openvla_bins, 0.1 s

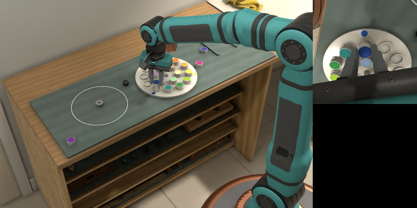R 0 -86 1630, 1 72 69, -96 -18 21, 25. Camera 1123, -2 -72 -69

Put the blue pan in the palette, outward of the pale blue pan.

128 131 132 128 128 128 36
